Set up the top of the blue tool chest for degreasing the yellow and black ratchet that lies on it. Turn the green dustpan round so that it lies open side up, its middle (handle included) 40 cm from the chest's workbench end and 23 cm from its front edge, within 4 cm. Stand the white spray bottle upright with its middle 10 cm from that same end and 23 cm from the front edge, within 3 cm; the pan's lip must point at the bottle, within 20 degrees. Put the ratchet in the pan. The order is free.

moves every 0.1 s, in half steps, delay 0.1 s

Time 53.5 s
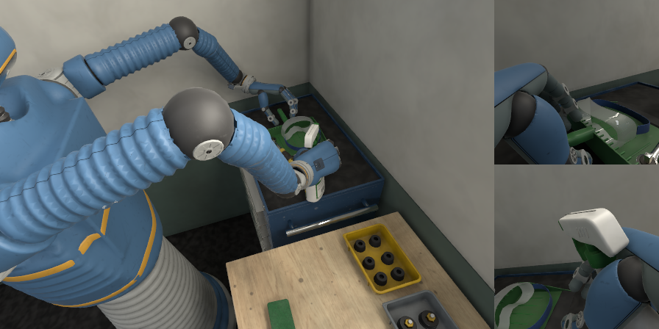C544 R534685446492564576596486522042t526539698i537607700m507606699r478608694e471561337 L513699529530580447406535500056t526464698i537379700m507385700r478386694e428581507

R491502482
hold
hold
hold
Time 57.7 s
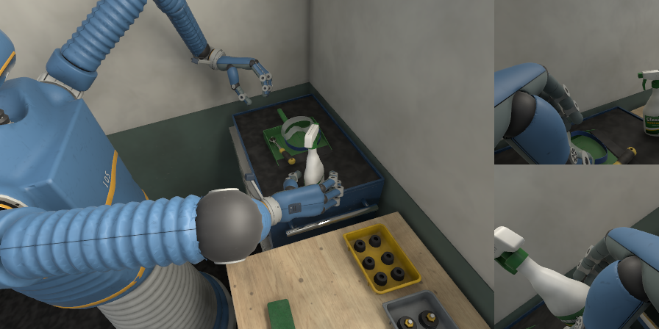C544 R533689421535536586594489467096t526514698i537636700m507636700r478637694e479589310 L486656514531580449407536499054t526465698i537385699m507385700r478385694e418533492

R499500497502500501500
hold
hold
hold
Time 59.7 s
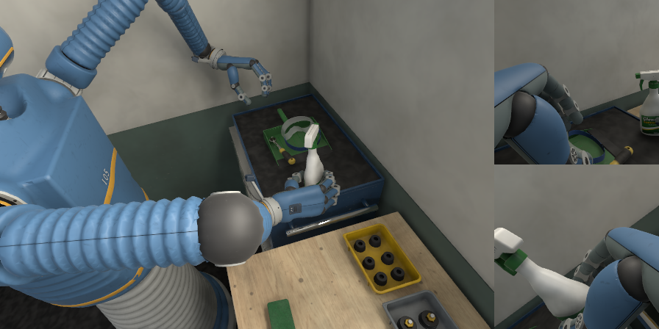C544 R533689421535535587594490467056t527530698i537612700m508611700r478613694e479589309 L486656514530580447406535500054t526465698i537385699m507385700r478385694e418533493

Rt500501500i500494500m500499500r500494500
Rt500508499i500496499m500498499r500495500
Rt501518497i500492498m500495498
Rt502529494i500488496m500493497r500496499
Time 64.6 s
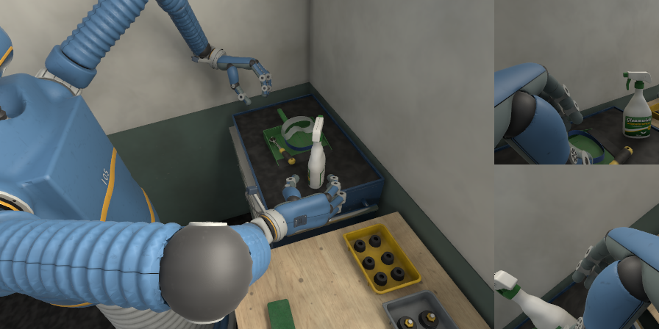C544 R529676405521533592597501477088t526518698i537632700m507632699r478632694e476577288 L486656514530580447406535500054t526465698i537385699m507385700r478385694e418533493

R477434443
hold
R493486489
R499494497
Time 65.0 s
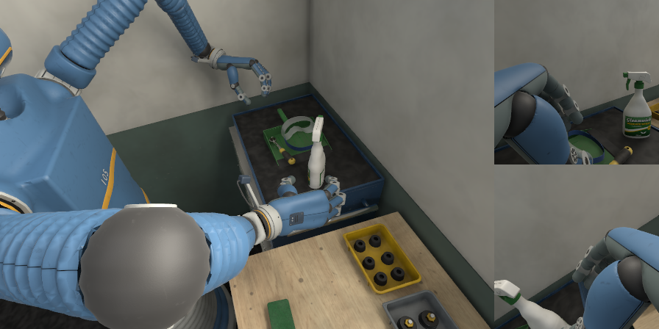C544 R525667396519544588598502478088t526518698i537632700m507632699r478632694e470557280 L486656514530580447406535500054t526465698i537385699m507385700r478385694e418534493

hold
hold
hold
hold
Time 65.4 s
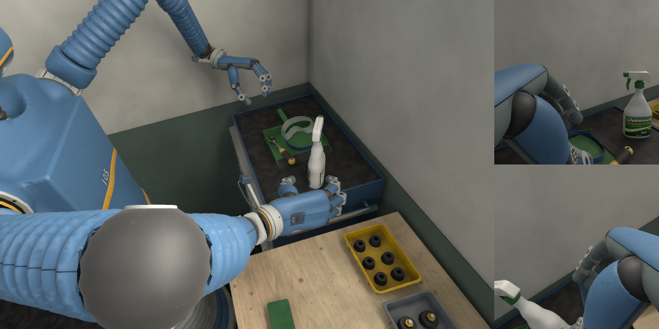C544 R526667396518543588598502479088t526518698i537632700m507632699r478632694e469556279 L486656513530580447406535500054t526465698i537385699m507385700r478385694e418534493

hold
hold
hold
hold
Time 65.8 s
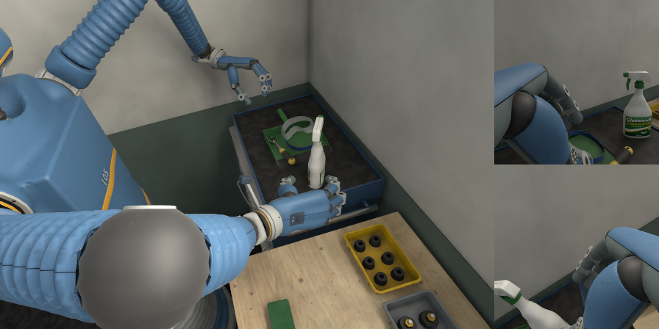C544 R526667396518543588598502479088t526518698i537632700m507632699r478632694e469557279 L486656513530580448406535500054t526465698i537385699m507385700r478385694e418533493

hold
hold
hold
hold
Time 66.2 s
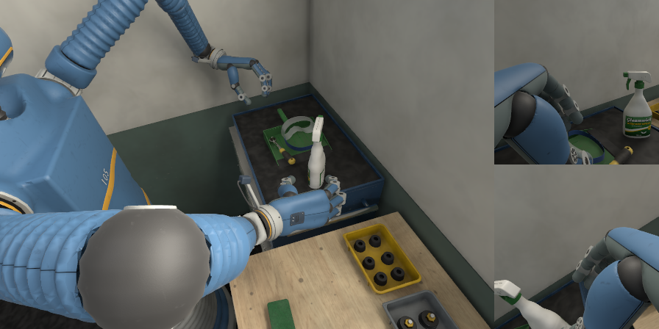C544 R526667396518543588598502479088t526518698i537632700m507632699r478632694e469557279 L486656513530580448406535500054t526465698i537385699m507385700r478385694e418533493

done
